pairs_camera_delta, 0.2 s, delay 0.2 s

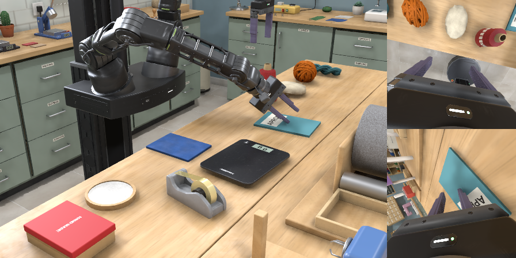R 322 -50 1461, 72 50 48, -62 78 11, 38. L 269 -367 1752, 1 91 41, -59 33 -74, 110. Camera 589, -1 -91 -41

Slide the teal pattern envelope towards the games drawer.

R: position x=-79 y=+3 z=+5 rotation rx=+0.2 ry=-0.5 rz=+0.4 grip=+1 | L: position x=+0 y=+0 z=+0 rotation rx=+0.0 ry=+0.1 rz=-0.1
